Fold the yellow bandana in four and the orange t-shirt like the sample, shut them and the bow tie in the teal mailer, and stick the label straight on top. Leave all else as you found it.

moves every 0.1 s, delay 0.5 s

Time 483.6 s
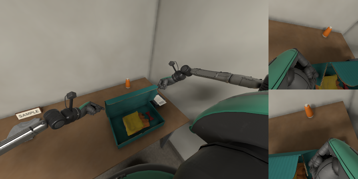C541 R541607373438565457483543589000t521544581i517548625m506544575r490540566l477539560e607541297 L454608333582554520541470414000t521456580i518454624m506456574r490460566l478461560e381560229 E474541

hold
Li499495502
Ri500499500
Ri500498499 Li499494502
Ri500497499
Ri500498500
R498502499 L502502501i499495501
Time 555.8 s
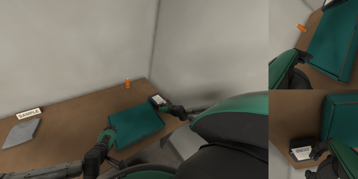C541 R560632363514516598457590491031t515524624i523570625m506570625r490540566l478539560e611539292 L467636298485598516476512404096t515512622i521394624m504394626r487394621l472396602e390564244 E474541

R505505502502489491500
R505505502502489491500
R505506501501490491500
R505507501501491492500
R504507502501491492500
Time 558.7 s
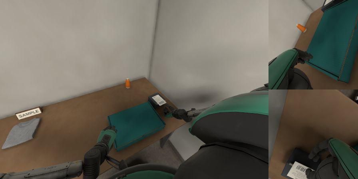C541 R565651369470516594505599484023t515529624i523567625m506567625r490540566l478539559e607547296 L467636298485598516476512404096t515512622i521394624m504394626r487394621l472396602e390564244 E474541

Rt500497501
hold
hold
Rt500503500i500497500m500498500
Rt500506500i500493500m500495500
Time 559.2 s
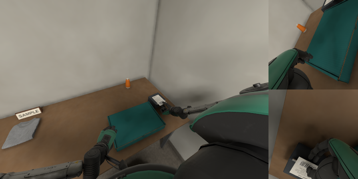C541 R562651376470513595504599487018t515532623i524565625m506565625r490540566l479539559e604550299 L467635298485598516476512404096t515512622i521394624m504394626r487394621l472396602e390564244 E474541

Rm500495500
Rt500505500i500493500m500495500
Rt500505500i500493499m500495500
Rt500505500i500493499m500495500
Rt500505500m500494500
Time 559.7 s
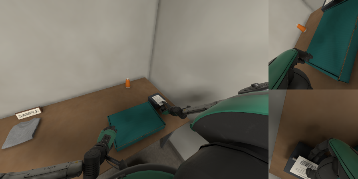C541 R562651376470512595504599488018t515530625i524563626m506564625r490540566l479539560e604551299 L467635298485598516476512404096t515512622i521394624m504394626r487394621l472396602e390564244 E474541

Rt500505500i500497500m500494500
Rt500503499i499499500m500499499
Rt500508497i499496499m500498498r500500498l500500498
Rt501513494i498494497m499496496r500500497l501500497
Rt501514494
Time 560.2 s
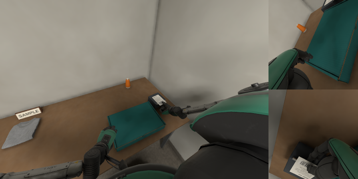C541 R562651376470513595504599488001t515538625i524552625m506556626r490540566l479539560e604551299 L467635298485598516476512404096t515512622i521394624m504394626r487394621l472396602e390564244 E474541

Rt501514495i498492497m500495498r500500497l501501497
Rm500495498r500500497
Rl500500498
Ri498492497r500500497l500500498
Rl500500498
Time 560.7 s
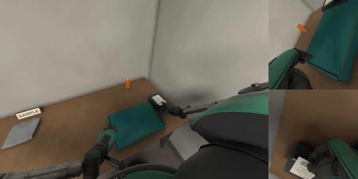C541 R562651376470512595504599488000t515540624i524552626m506552624r490540564l479539558e604551299 L467635298485598516476512404096t515512622i521394624m504394626r487394621l472396602e390564244 E474541

hold
Rr500501498l500501498
hold
hold
Rr499501498l500501498
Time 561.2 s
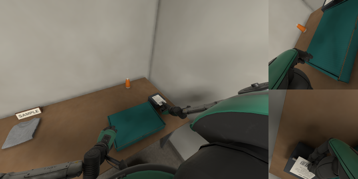C541 R562651376470513595504599488000t515541624i524551626m506552624r490540560l479540554e604551299 L467635298485598516476512404096t515512622i521394624m504394626r487394621l472396602e390564244 E474541

hold
hold
Rr500502499
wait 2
R500499500
R500498500499500500500
R500498500498500499500
R500498500498500499500
R500497500498500499500
R500497500498500499500
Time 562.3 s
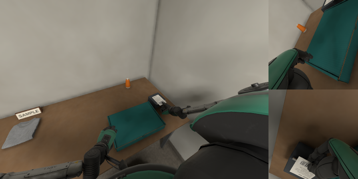C541 R562651376470513595504599488000t515541624i524551626m506552624r490543555l478542550e604551299 L467635298485598516476512404096t515512622i521394624m504394626r487394621l472396602e390564244 E474541

R500497500498500499500
R500497500498500499500
R500496500498500498500
R500496500497500498500
R500496500497500498500
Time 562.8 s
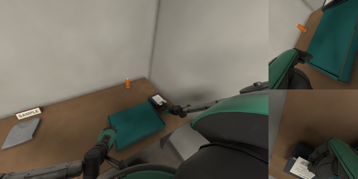C541 R562650376471516594505599485000t515541624i524551626m506552624r490543555l478542550e604549299 L467635298485598516476512404096t515512622i521394624m504394626r487394621l472396602e390564244 E474541

R500496500497500499500
R500496500498500499500
R500496500497500499500
R500497500497500498500
R500496500497500498500
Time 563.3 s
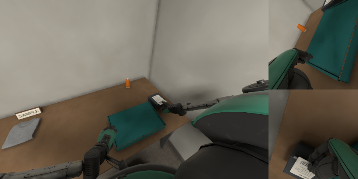C541 R562649376471521593508598480000t515540624i524551625m506552624r490543555l478542550e605548299 L467635298485598516476512404096t515512622i521394624m504394626r487394621l472396602e390564244 E474541

R500496500497500498500
R500496500497500499500
R500496500497500499500
R500496500498500498500
R500496500498500498500
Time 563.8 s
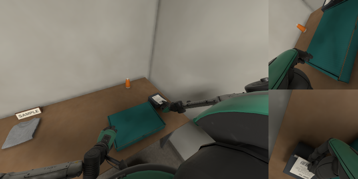C541 R562648377472526592510596476000t515540624i524551626m506552624r490543555l478542550e605546299 L467635298485598516476512404096t515512622i521394624m504394626r487394621l472396602e390564243 E474541

R499496501497500498500
R499496501497500499500
R499497501497500499500
R500497501498500499500i498492496m500496498
R500497501498500498500
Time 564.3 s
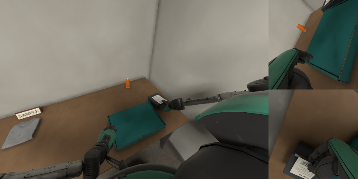C541 R562646377472531591513595471000t515540624i524551625m506552624r490543555l478542550e605544299 L467635298485598516476512404096t515512622i521394624m504394626r487394621l472396602e390564244 E474541

R500497500498500498500
R499497501497500499500
R499497501
R500497501498500499500
R500497500498500499500
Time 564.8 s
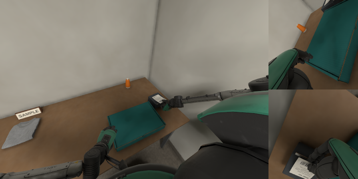C541 R561645377473536589515593467000t515540624i524550625m506552624r490543555l478542550e605543299 L467635298485598516476512404096t515512622i521394624m504394626r487394621l472396602e390564244 E474541

R499497501498500499500
hold
hold
hold
hold
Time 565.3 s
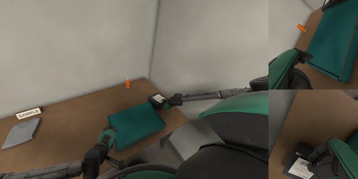C541 R561643377474541588517591463000t515540624i524550625m507552624r490543555l478542550e605542300 L467635298485598516476512404096t515512622i521394624m504394626r487394621l472396602e390564244 E474541

hold
Rt502513495m499494497
hold
hold
hold
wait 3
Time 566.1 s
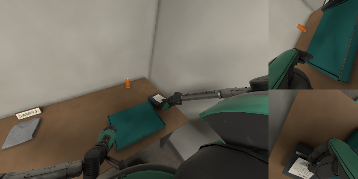C541 R561643378474542587518591462000t515540624i524550625m507552624r490543555l478542550e605542300 L467635298485598516476512404096t515512622i521394624m504394626r487394621l472396602e390564244 E474541

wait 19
R501494499 L499499502500501500500t500494502i500502501m500502500r500502500l500501501
R501489498t503512496 L498497504499502500500t500490502i500507501m500507500r500505500l500505503
R500485497 L497496506499503500500t500492502i500505501m500500499r500505500l500504502
R499484496 L497496506499504499500t500485502i500504501m500502500r500505500l500504502
R498486494 L497496506498504499500t499498500i500501500m500502500r500502500l500501500
R497489493 L497496507497505499500i500504500m500505500r500505500l500501501
R493492491500501500500 L496495509497505499500m500505500
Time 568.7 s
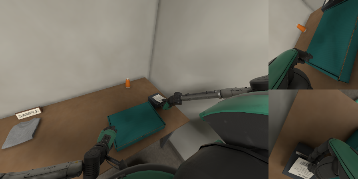C541 R561642377474542587518591462000t515540624i524550625m506552624r490543555l478542550e606542299 L467635298485598516476512404096t515511623i521394624m504394626r487394622l472396602e390564243 E474541

R490493489 L496496509497506499500m500505500r500503500
R485494485 L497496510497506499500t501488501i500505501e497485505
R481494481 L497496510497506499500t500501500i501500500
R478495479 L497495510497507499500i500499500
R477497478500501500500 L497497510496507499500
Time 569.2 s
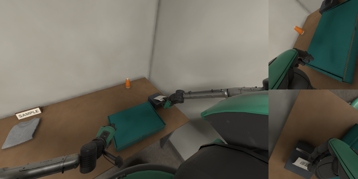C541 R561636375474542587518591462000t515540624i524550625m506552624r490543555l478542550e609539295 L466634302487598513470509405084t515500625i521402626m504399625r488401621l473403606e388560244 E474541

R476498479 L497497510496507499500
R476499480 L498497511496507498500
R477500480500501500500 L498497511497507498500
R478501480 L498498511497507499500
R478501480 L498498510496508499500
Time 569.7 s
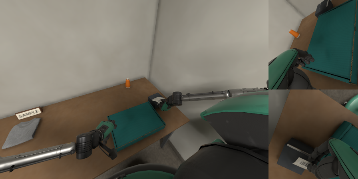C541 R553633367475542587517591462000t515540624i524550625m506552624r490543555l478542550e609539294 L464632306490599509460504409080t515500625i521405626m504404625r488404621l472403606e386554246 E474541

R477501480 L498499511496508499500
R477502480500501500500 L499499511496507499500
R477503481e487507515 L500499511496507499500
R477502482 L500500511496507499500
R477502483 L501501511497507499500
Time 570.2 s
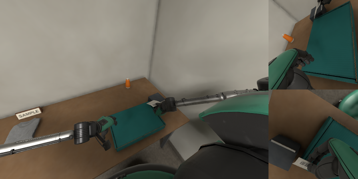C541 R541632357477542588517591461000t515540624i524550625m506552624r490543555l478542550e607541298 L463631312493600504448500414083t515502625i521404626m504404625r488404621l472403606e387547249 E474541

R478503481 L501502510497507500500
R478503482500501500500 L502502510496507500500
R479503484 L503502511496507500500e512497513
R479503485 L504503511497507500500e510503510
R480504486 L504504510497506500500
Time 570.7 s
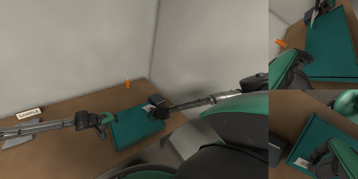C541 R529633347477542588517591461000t515540624i524550625m506552624r490543555l478542550e601545304 L463631317494600498437495422083t515502625i521404626m504404625r488404621l472403606e390540256 E474541

R481505487 L505504508497506500500
R483505489 L505503508498506500500
R485506489 L504503508498505500500
R486506490 L504504507498504500500
R487505491 L504503507498504500500
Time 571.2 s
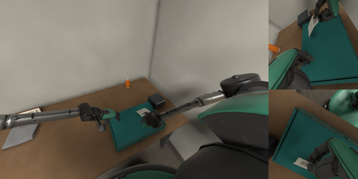C541 R519635339478542588516591461000t515540624i524550625m506552624r490543555l478542550e593551311 L464632322494600492428490431083t515502625i521404626m504404625r488404621l472403606e396537262 E474541

R488505493 L504503505498504500500
R490504494 L503502504499503500500
R494502496 L501502502
L501501501500501500500
hold
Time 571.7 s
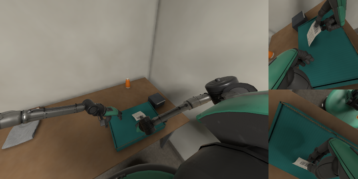C541 R510638333478542588516591461000t515540624i524550625m506552624r490543555l478542550e585557315 L466634326493599488422487439083t515502625i521404626m504404625r488404621l472403606e400541265 E474541

R501500500 L500499500
hold
hold
hold
R500501500 L503500501
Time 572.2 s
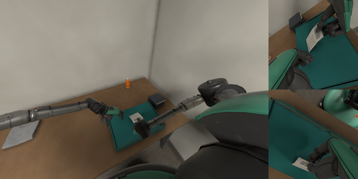C541 R506639330478542588516591461000t515540624i524550625m506552624r490543555l478542550e580559316 L468635328492599487419486442083t515502625i521404626m504404625r488404621l472403606e402544267 E474541

R501501499 L506500503
R501502499499500501500 L508500505
R502503499 L509501506
R502504499499500501500 L511501506
R502504498499500501500 L512502506e512500509
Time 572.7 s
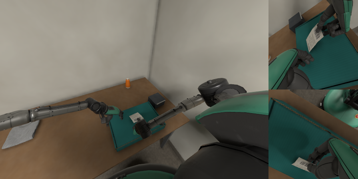C541 R506639331478542588516591461000t515540624i524550625m506552624r490543555l478542550e580559316 L468635328492599487419486443083t515502625i521404626m504404625r488404621l472403606e402544267 E474541

R502503498 L513502507
R501503498500500502500 L513503507500499500500
R501503499500500502500 L514502507
R501504499 L514503508
R501504499499500501500 L515504508
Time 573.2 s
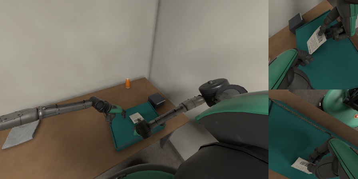C541 R507641330478543588515590460000t515540624i524550625m506552624r490543555l478542550e581560316 L472635331492599487419486443083t515502625i521404626m504404625r488404621l472403606e405545269 E474541

R501504499 L515504507
R502504499 L514505507
R501504499e498500501 L513505507
R501503499500500501500e498499501 L512506506
R500502499 L511506506
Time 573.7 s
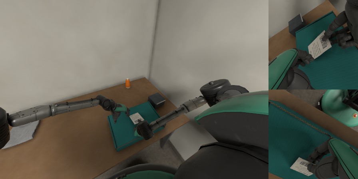C541 R507643329477542588513591460000t515540624i524550625m506552624r490543555l478542550e582560315 L479637334492599486420486442083t515502625i521404626m504404625r488404621l472403606e412546273 E474541

R501502499 L511506505
R500502499 L510505505
R500502500 L508504504500500500500
R500502500 L506504503
L503502502
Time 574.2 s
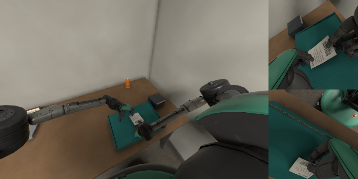C541 R508645329476543587512590459000t515540624i524550625m506552624r490543555l478542550e582560315 L486640338492599486420486442083t515502625i521404626m504404625r488404621l472403606e419550275 E474541

R500500499
hold
hold
hold
L500501500
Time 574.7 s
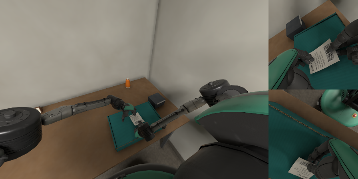C541 R508646329476543587512590459000t515540624i524550625m506552624r490543555l478542550e582560315 L490642340492599486420486442083t515502625i521404626m504404625r488404621l472403606e425553277 E474541

L501502499e500507498
R499500500 L501503499e500509497
R499500499499501500500 L500504498e500509498
R499499499 L500505499500501500500e501507498
R499499500500501500500 L501505499
L501505499
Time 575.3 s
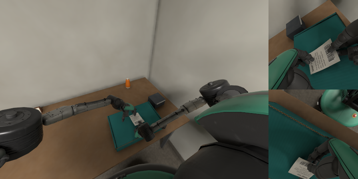C541 R508646329476543587512590459000t515540624i524550625m506552624r490543555l478542550e582560315 L490643340492599486420486442083t515502625i521404626m504404625r488404621l472403606e425554277 E474541

Rt501512496 L501505499
L501505499e501509497
L501505499e501511496
L500505499
L499505499
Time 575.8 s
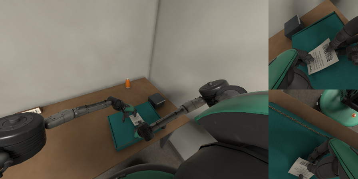C541 R508646328477543587511590458000t515540624i524550625m506552624r490543555l478542550e582560315 L491645340492599486419486443083t515502625i521404626m504404625r488404621l472403606e426558275 E474541

R500500500 L500504500
L500505500
Le502507497
L499504499499500500500m499498501
L499500499e500497501
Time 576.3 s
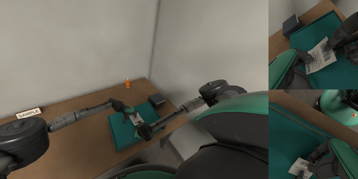C541 R508646329477543587511590458000t515540624i524550625m506552624r490543555l478542550e581561315 L491647339492599486419486443083t515502625i521404626m504404625r488404621l472403606e426561274 E474541

Lm499497501
hold
L500501500
Lm500497500
hold
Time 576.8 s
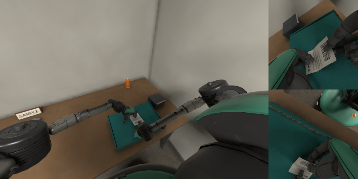C541 R508646329477543587511590458000t515540624i524550625m506552624r490543555l478542550e581561315 L491648340494599487419487443082t515502625i521404626m504406625r488404621l472403606e427563273 E474541

R500500500t501506498i499496499m500497499 L500501499
Rt500501500i500499500m500499500
Rt500499500i500501500m500501500
Rt500498500i500502500m500502500 Lm500497500
Rt500498500i500503500m500503500
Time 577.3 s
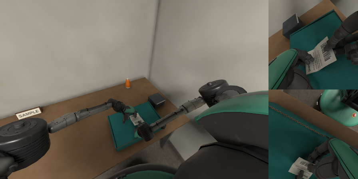C541 R508646329477543587511590458000t515540624i524550625m506552624r490543555l478542550e581561315 L491648339493599487419487443083t515502625i521404626m504405625r488404621l472403606e427562274 E474541

Rt500497500i500504500m500503500
Rt500492500i501513500m500508500r500498504l500499503
Ri500514500m500508500r500499503
Ri499513500m500507501r500498507l501498506
Ri499505500m500505501r500499504l500499503
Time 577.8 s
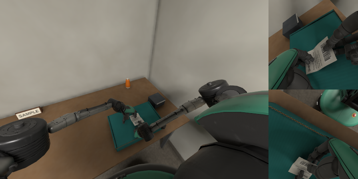C541 R508646329477543587511590458000t515538625i524552625m506554625r490543555l478542550e581561315 L491648339493599487419487443083t515502625i521404626m504404625r488404621l472403606e426562274 E474541

Ri500499501m500505501l501498504 Lm500497500
Ri500496500m500505500r500500502l501499503
Rm500505500r500500502
Ri500498500r500500502 L500502500
Rm500505501r500500502l500500501
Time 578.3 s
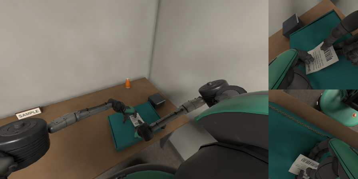C541 R508646329477543587511590458019t515530625i524567625m506561625r490541561l478540555e581561315 L491648339493599487419487443083t515502625i521404626m504404625r488404621l472403606e426562274 E474541

Rm500505501l500500501
Rm500506501
Rr500499501
R501501498m500506501 Lm500496501
R502501495
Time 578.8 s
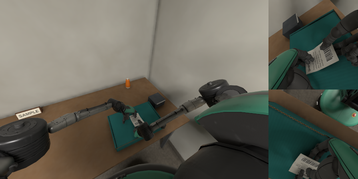C541 R508645329477543587511590458018t515530625i524564625m506563625r490541564l479539559e581560315 L491648339493599487419487443083t515502625i521404626m504404625r488404621l472403606e426562274 E474541

R503501493
R505501490m500504501 L500502499
R506500489
R506499488m500503501 Lm499499500
R505498489 Lm499500500
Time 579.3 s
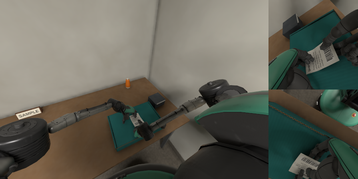C541 R508645329477543587511590458019t515530625i524564626m506565625r490540566l479539559e582560315 L491648339493599487419487443083t515502625i521404626m504404625r488404621l472403606e427562274 E474541

R505497490i500500499m500501500 Lm499501500
R505497491m500498500
R504497491m500498500 Lm499502501
R503496492m500497499
R503497493m500497499 Lm499503501
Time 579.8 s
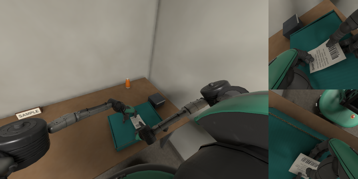C541 R510645324477543587511590458021t515530625i524564626m506568626r490540566l479539559e583561314 L491648339494599487419487443085t515502625i521404626m504401625r488404621l472403606e426562274 E474541

R502498495i500500501
Lm500504500
hold
Lm500504500
hold
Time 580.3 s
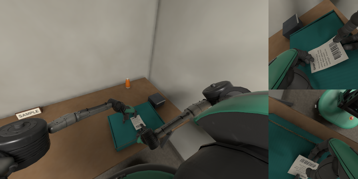C541 R512643320477543587511590458020t515530625i524564625m506565626r490540566l479539559e585561313 L491648339494599487419487443085t515502625i521404626m504402626r488404621l472403606e426562274 E474541

R501497501t500495500i500505500m500505500 L499501499m500503500
R503493502499500500500t500489500i500511500m500511500 L499499499
R505489504497500500500t500484500i500516500m500516500 L499497498
R507486505496500499500t500482500i500517500m500518500 L501496498
R510484506496500499500t500482500i500518500m500518500 L502495497499499501500m500499500
R511483507496500499500t500482500i500518500m500518500 L502495496m500498500
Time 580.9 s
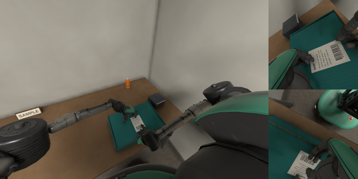C541 R512643319477543587511590458019t515530625i524564626m506564625r490540566l479539559e585561313 L491648339493599487419487443084t515502625i521404626m504403625r488404621l472403606e426562274 E474541

R513483509496500499500t500483499i500518499m500518500 L502496494
R514484511496500498500t500484498m500516500 L503497493
R515485512495500499500i500508499 L504498490
R517485513496500499500i500505499 L506498486
R518485513496500499500 L507499483
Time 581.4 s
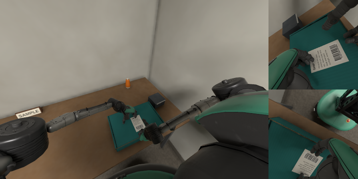C541 R516637321478548585512588453066t515507625i524588626m506588625r490540566l479539559e590555311 L492647338492599486420485442083t515502625i521404626m504406625r488404621l472403606e426561274 E474541

R518486514496500498500 L507499482
R517488514496500499500 L507499483
R517489514496499499500 L507500484
R516490513496500499500 L506501486e498496501
R515491512496500499500 L505503488
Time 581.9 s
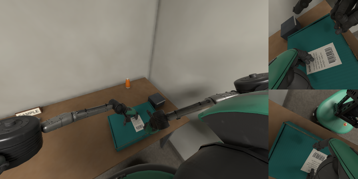C541 R524629326478555581514584447096t515488623i524605624m506606626r490540566l479539559e600546305 L494646333492599485420485442083t515502625i521404626m504404625r488404621l472403606e423559274 E474541

R513493510497500499500 L504503490
R511494507497500499500 L504503492
R507496505 L502502494
R503498503
hold
